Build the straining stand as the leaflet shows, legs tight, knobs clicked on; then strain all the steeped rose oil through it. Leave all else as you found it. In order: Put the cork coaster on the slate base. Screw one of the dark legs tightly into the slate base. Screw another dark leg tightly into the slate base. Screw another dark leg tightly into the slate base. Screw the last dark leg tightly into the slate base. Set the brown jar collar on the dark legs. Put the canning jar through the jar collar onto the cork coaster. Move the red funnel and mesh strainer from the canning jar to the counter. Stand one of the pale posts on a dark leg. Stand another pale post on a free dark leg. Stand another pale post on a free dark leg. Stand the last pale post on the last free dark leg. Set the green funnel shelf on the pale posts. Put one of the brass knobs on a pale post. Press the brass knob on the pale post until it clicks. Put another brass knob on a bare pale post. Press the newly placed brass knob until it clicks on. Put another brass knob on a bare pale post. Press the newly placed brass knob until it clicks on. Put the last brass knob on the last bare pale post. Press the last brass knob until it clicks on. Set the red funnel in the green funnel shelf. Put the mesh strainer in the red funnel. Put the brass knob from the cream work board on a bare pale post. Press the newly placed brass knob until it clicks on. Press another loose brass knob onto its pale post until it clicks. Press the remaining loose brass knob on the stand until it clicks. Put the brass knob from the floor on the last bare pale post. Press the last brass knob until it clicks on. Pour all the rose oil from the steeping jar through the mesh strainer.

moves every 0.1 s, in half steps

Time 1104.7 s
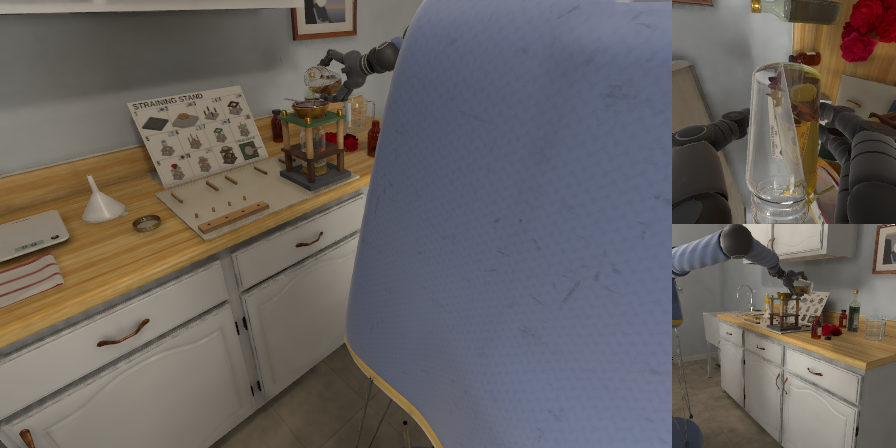C531 R485554565428533561518594471075t500451676i515550678m485547678e658514508

hold
hold
hold
hold
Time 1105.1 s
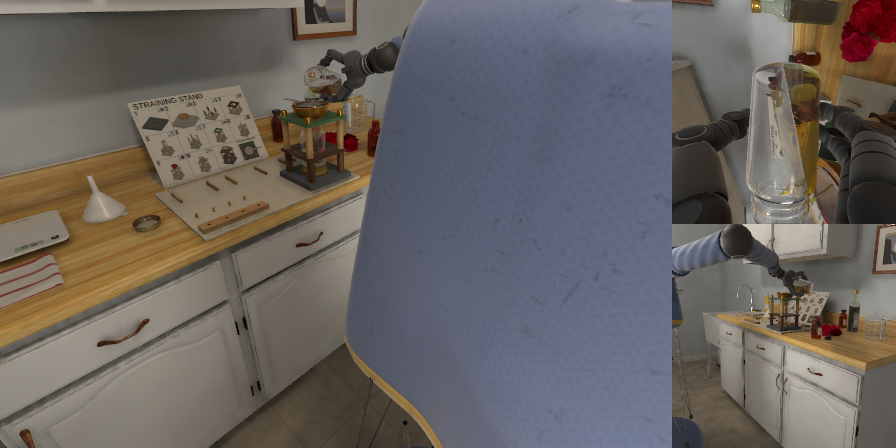C531 R485554565428533561518594471075t500451676i515550678m485547678e658514508

hold
hold
hold
hold
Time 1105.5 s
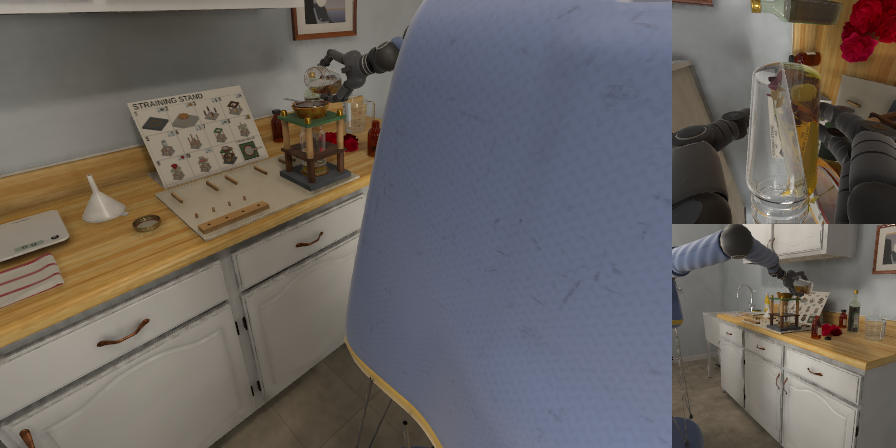C531 R485554565428533561518594471075t500451676i515550678m485547678e658514508

hold
hold
hold
hold
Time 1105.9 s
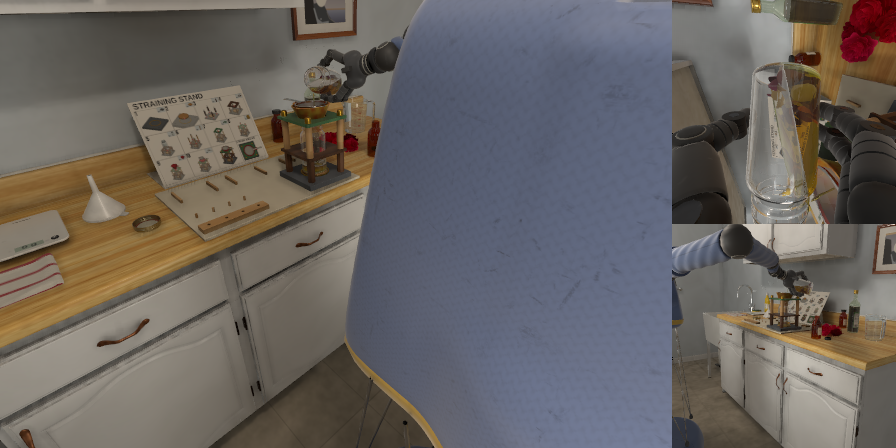C531 R485554565428533561518594471075t500451676i515550678m485547678e658514508

hold
hold
hold
hold
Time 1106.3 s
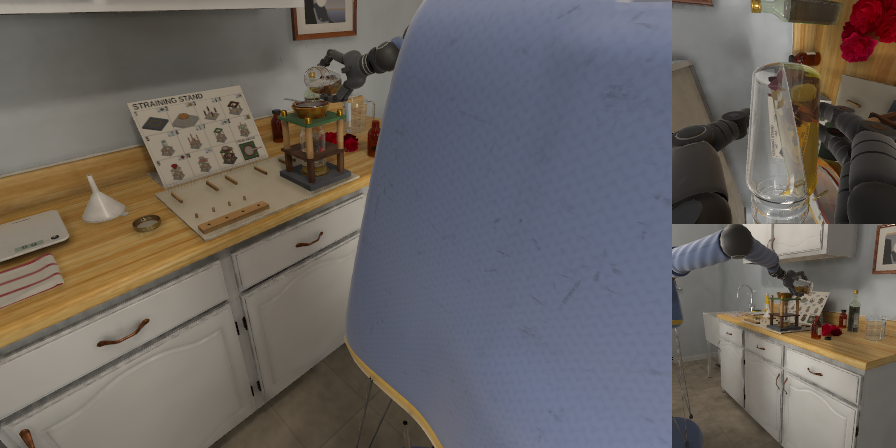C531 R485554565428533561518594471075t500451676i515550678m485547678e658514508

hold
hold
hold
hold
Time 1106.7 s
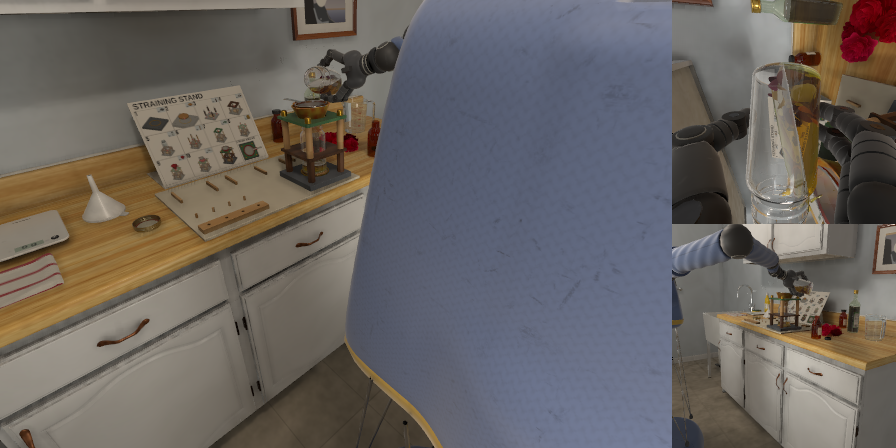C531 R485554565428533561518594471075t500451676i515550678m485547678e658514508

R501494496503500500500
R501492496
R501492496504500498500
R501490496504500498500
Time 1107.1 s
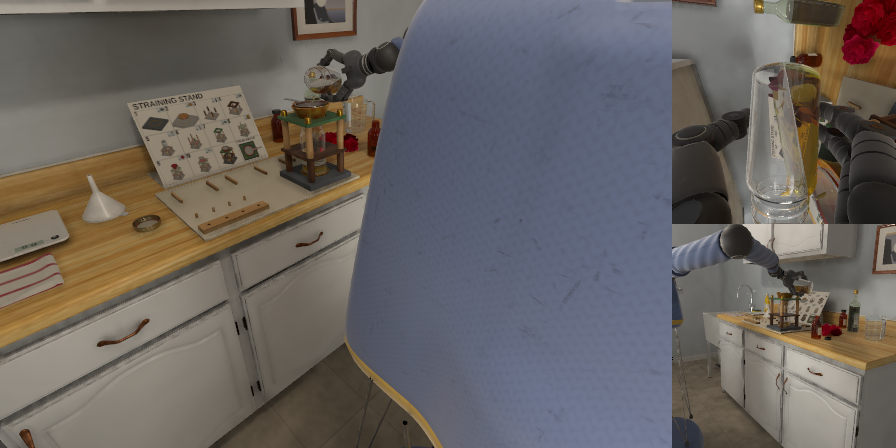C531 R485553565428532562519594473075t500451676i515550678m485547678e658514508

R499492494506500499500
R499492494506500499500
R499492494504500498500
R499490494504500498500
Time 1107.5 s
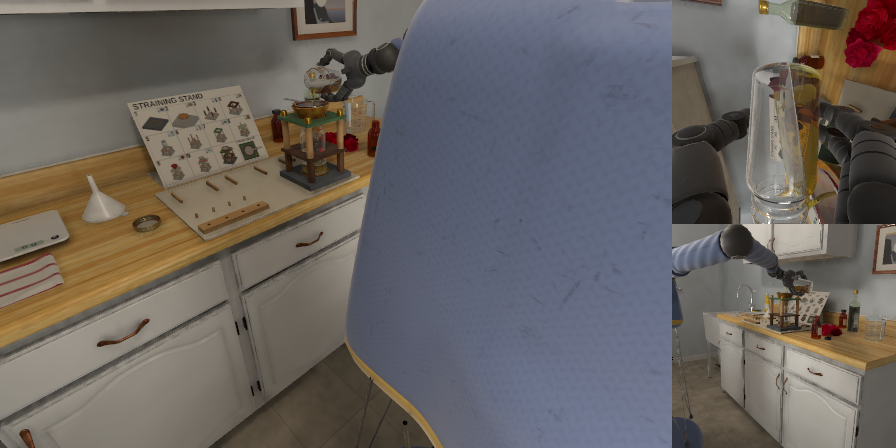C531 R485553565429531563520595476075t500451676i515550678m485547678e658515508

R499492494504500498500
R501492496504500498500
R501492496504500498500
R499490494506500499500
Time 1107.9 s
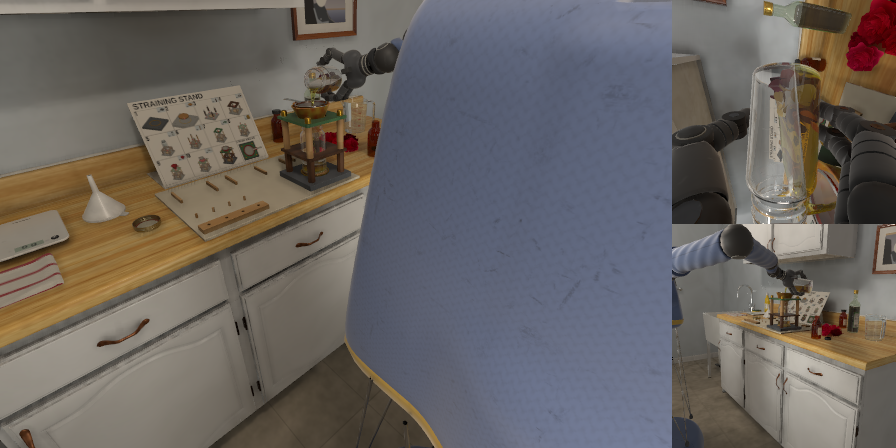C531 R485552565429530564521595479075t500451676i515550678m485547678e658514508

hold
R499492494504500498500
R501492496504500498500
R499492494504500498500
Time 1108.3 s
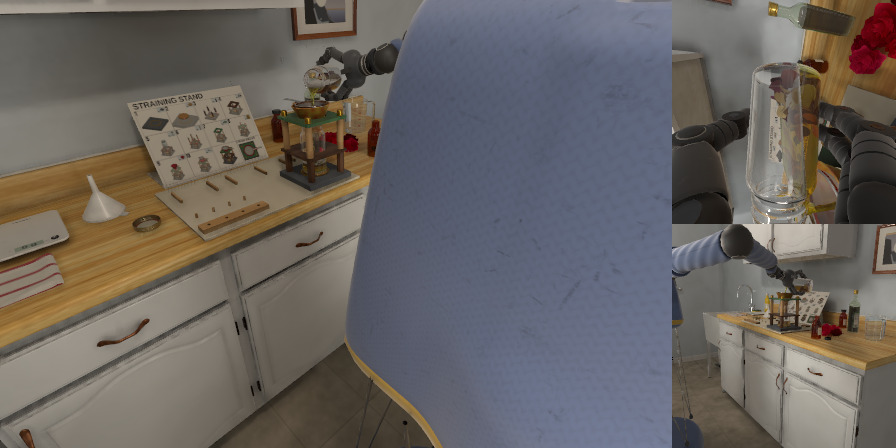C531 R485552565429528565522596482075t500451676i515550678m485547678e658515508

R499492494504500498500
R499492494506500499500
R501492496506500499500
R501492496504500498500
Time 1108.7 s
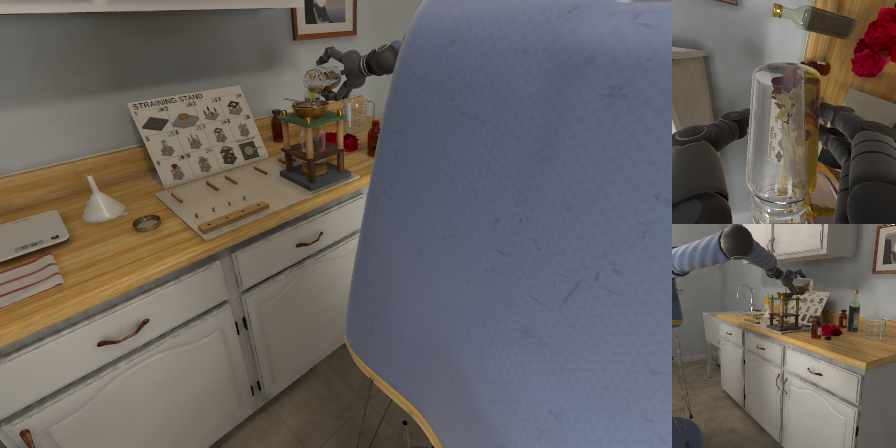C531 R485551565430527566523596486075t500451676i515550678m485547678e658515509

R499492494504500498500
R499492494504500498500
R499492494504500498500e506516499
R499490494504500498500e504522501
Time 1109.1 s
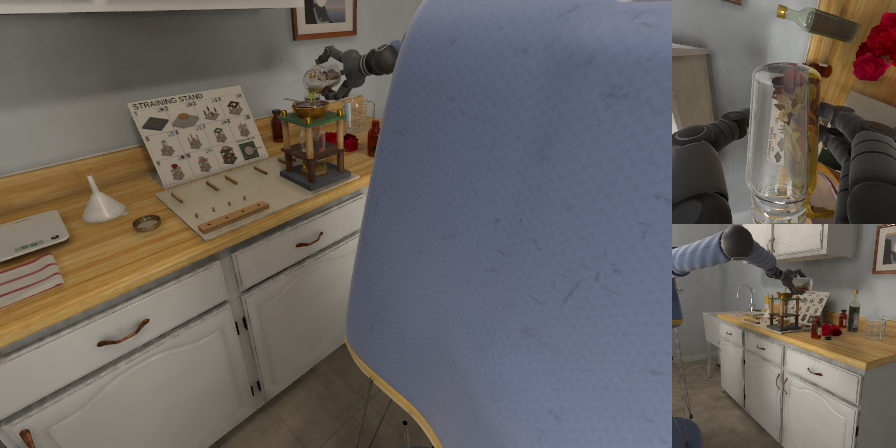C531 R484550564430526567525596489075t500451676i515550678m485547678e658516509

R501494496504500498500e506516499
R501492496504500501500e504504498
R499492494504500501500e504504498
R499492494504500498500
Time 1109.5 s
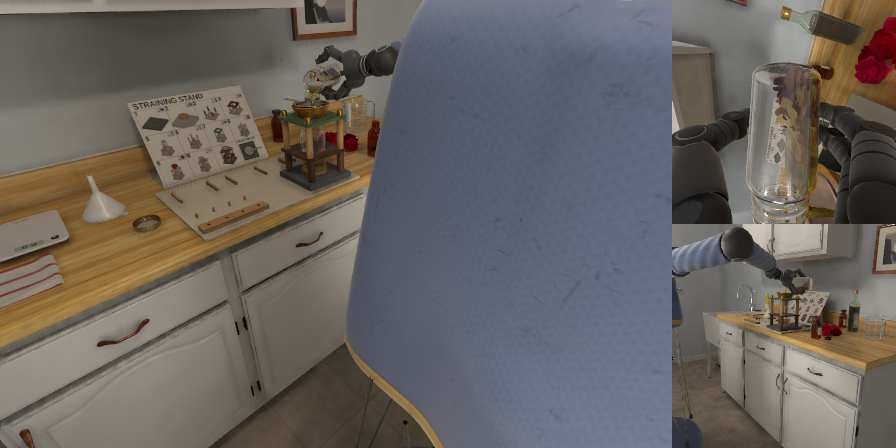C531 R484550564430524567525596492075t500451676i515550678m485547678e658517509

R499492494504500498500
R499492494506500499500
R499494494506500499500
R499494494504500498500
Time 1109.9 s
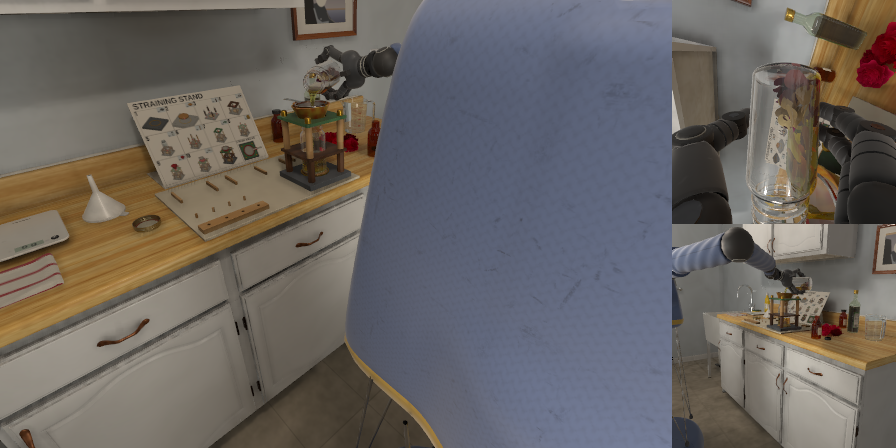C531 R484550564430522568527596495075t500451676i515550678m485547678e658517509

R499492494504500498500
R500490493504500498500
R500492493504500498500
R499492494504500498500
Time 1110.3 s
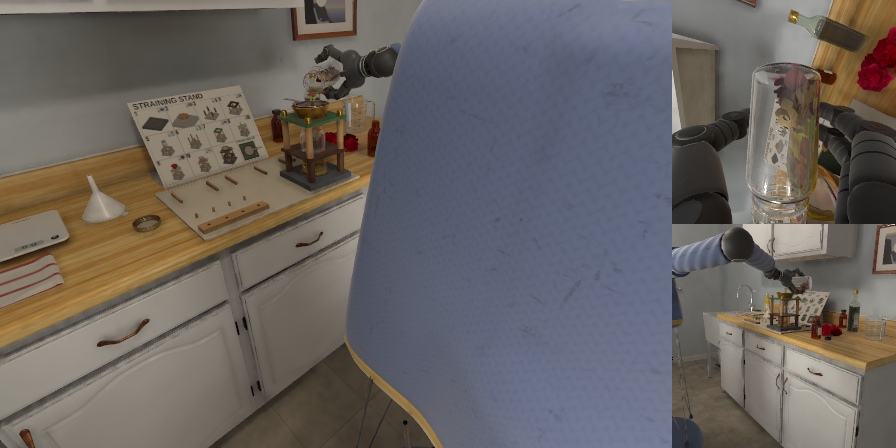C531 R484549564431521569528596498075t500451676i515550678m485547678e658517509

R499494494506500499500
R499492494
R499494494504500498500
R499492494504500498500
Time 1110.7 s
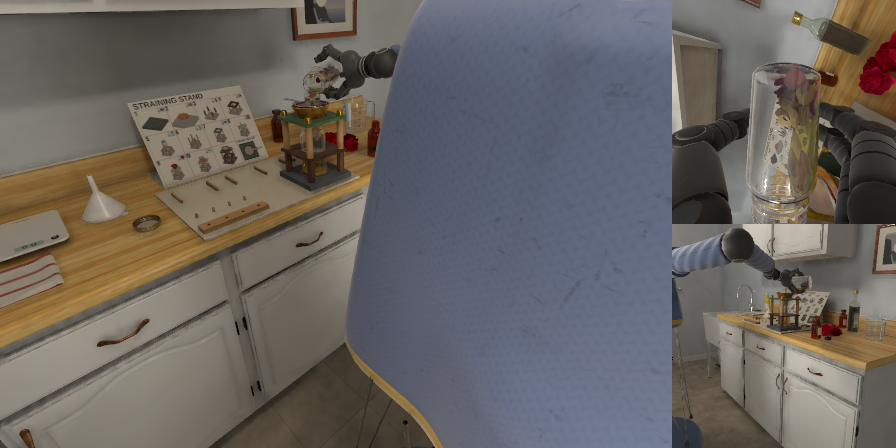C531 R484549563431520570529596501075t500451676i515550678m485547678e658518509

R499492494504500498500
R499492494506500499500
R499494494506500499500
R499494494504500498500
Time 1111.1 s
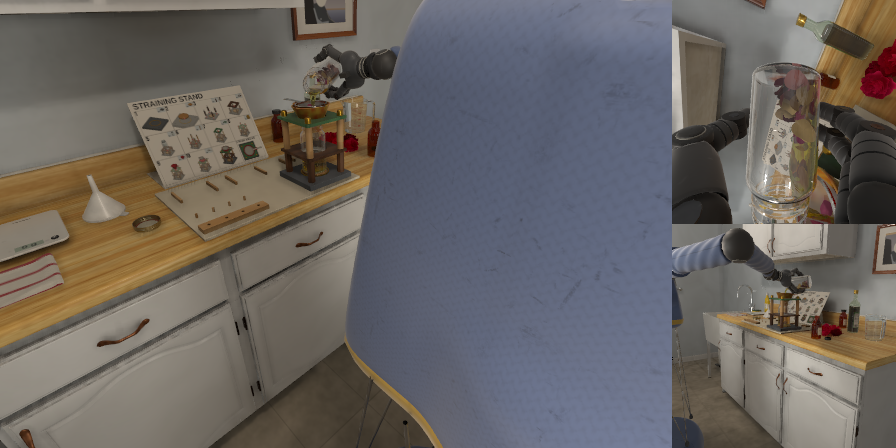C531 R484548563431518570530595505075t500451676i515550678m485547678e658518509

hold
hold
hold
hold
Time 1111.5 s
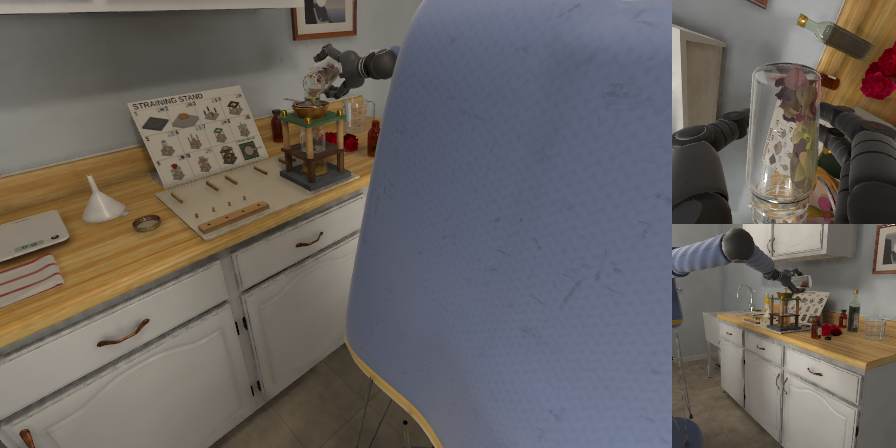C531 R484548563431518570530595505075t500451676i515550678m485547678e657518509

hold
hold
R499494494503500500500
hold
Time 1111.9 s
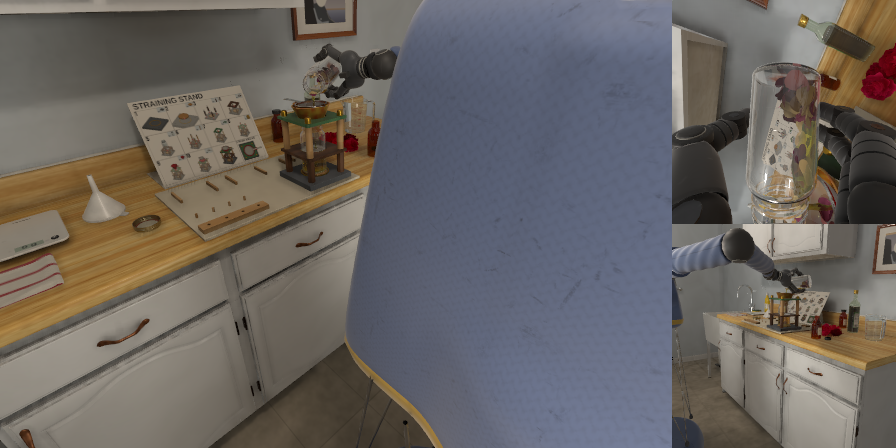C531 R484548563431517571531595506075t500451676i515550678m485547678e657518509

R499494494504500498500
R499492494506500499500
R499492492507500498500
R499490492508500496500
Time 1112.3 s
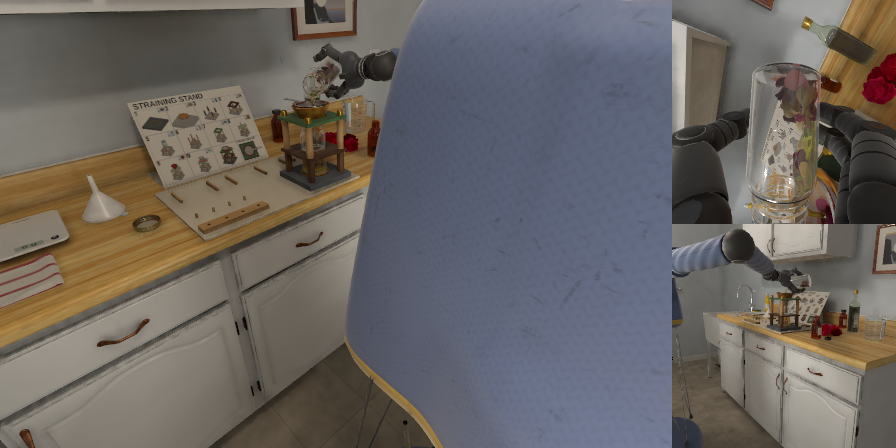C531 R484547562432516571532594510075t500451676i515550678m485547678e657518510

R497488490510500497500
R497488490510500497500
R497490490510500497500
R497488490511500496500
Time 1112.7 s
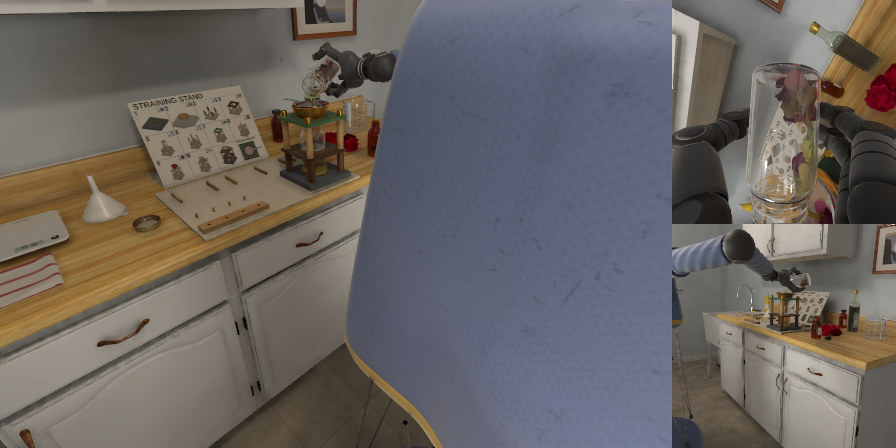C531 R483546561432512572534592517075t500451676i515550678m485547678e657519510

R497490490511500496500
R497488490510500497500
R497488490510500497500
R498488489510500497500
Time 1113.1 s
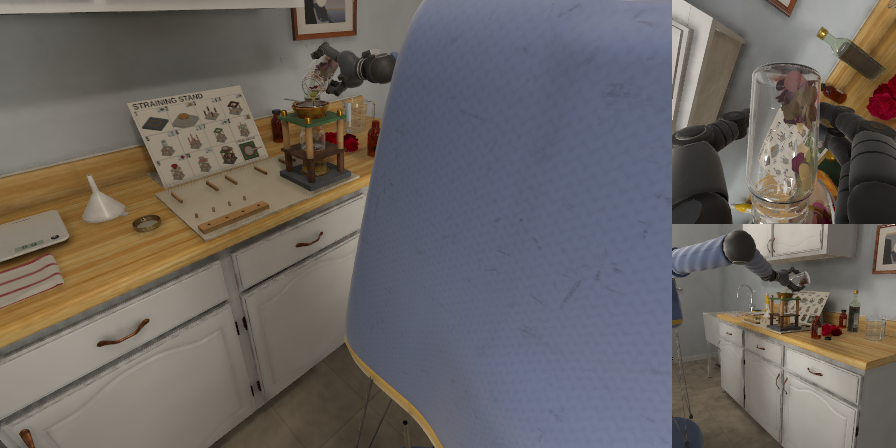C531 R483544560432509573537590523075t500451676i515550678m485547678e656519510

R500488490510500497500
R499488492510500497500
R497488490511500496500
R496488489511500496500e502500501
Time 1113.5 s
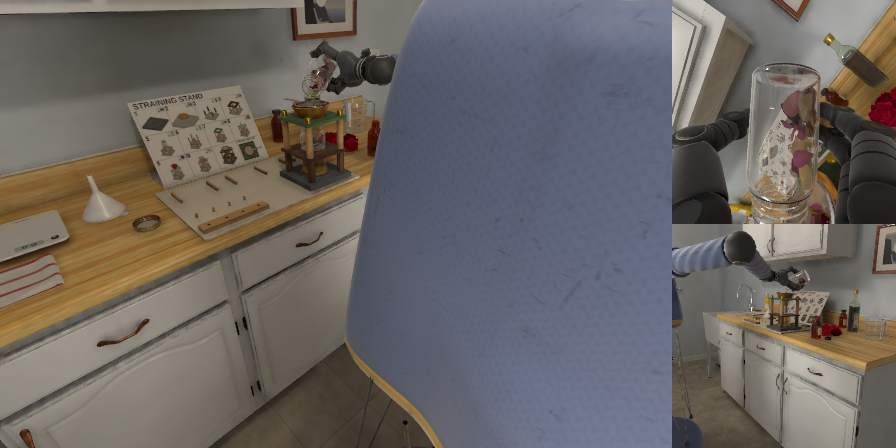C531 R483543559433505574539587530075t500451676i515550678m485547678e656520511

R496488489510500497500e502500501
R497486488511500498500e502502501
R498488489511500498500
R498488489510500497500
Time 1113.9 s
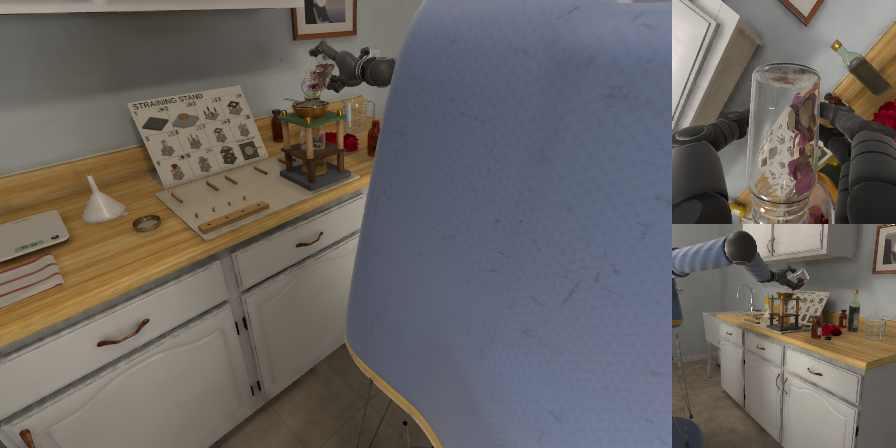C531 R482541557433501574541584536075t500451676i515550678m485547678e655519511

R497488490510500497500
R497488490510500497500e503514502
R499492492507500498500e503520500
R499494494e504518498
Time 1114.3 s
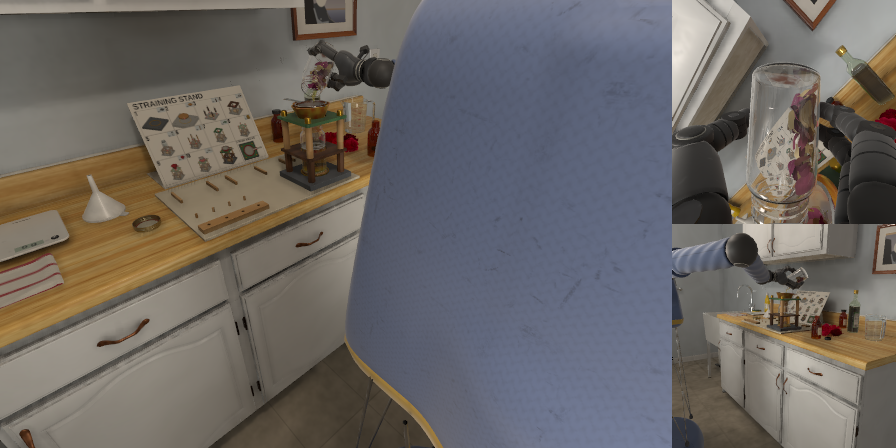C531 R482540556433499574543581541075t500451676i515550678m485547678e654521512

hold
hold
hold
R499496494503500500500
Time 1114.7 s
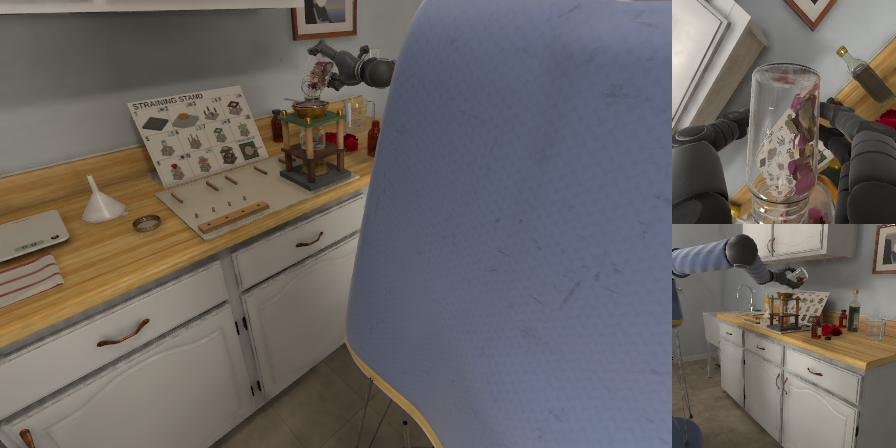C531 R482540556433498574543581541075t500451676i515550678m485547678e654522512

hold
hold
hold
hold
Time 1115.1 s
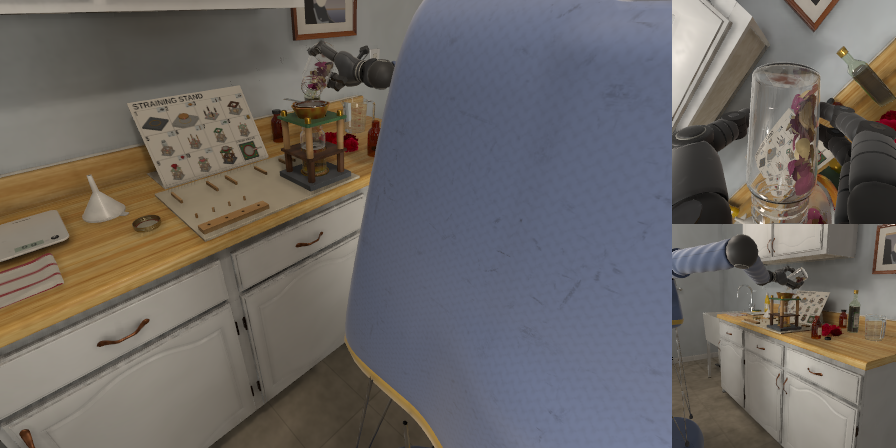C531 R482540556433498574543580542075t500451676i515550678m485547678e654523512

R501494496
hold
hold
R498494496
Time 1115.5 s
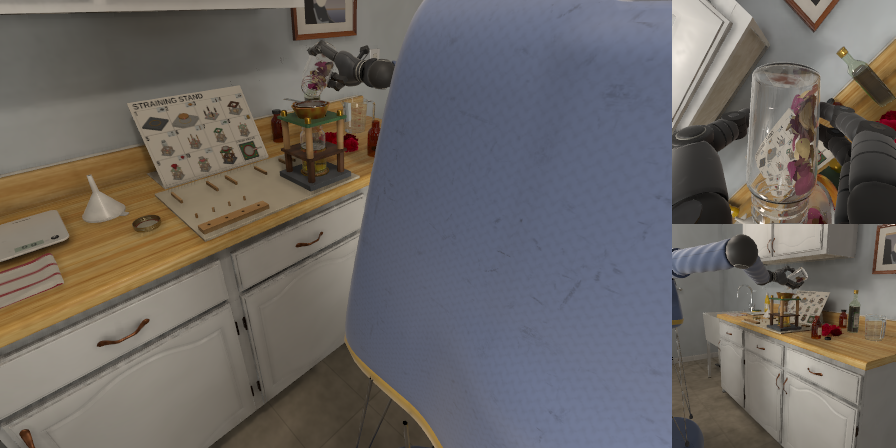C531 R482540556433498574543580542075t500451676i515550678m485547678e654523512

hold
R499494494501500498500
hold
hold
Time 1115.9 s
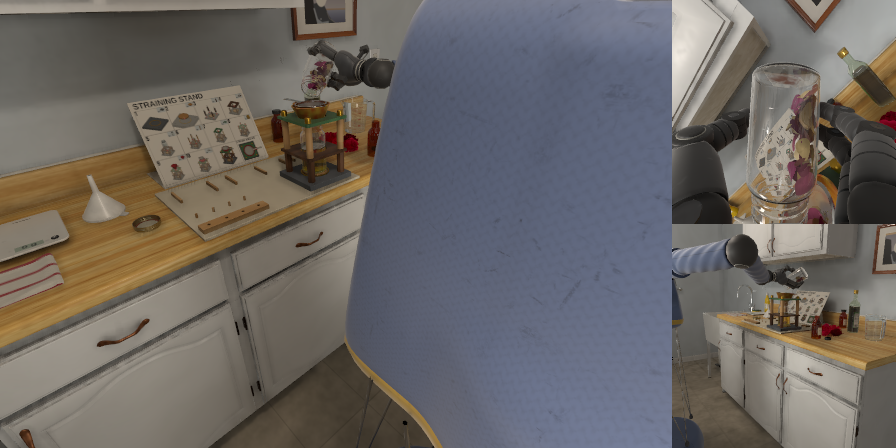C531 R482539556433498574543580542075t500451676i515550678m485547678e654522512

R500496497
hold
hold
hold
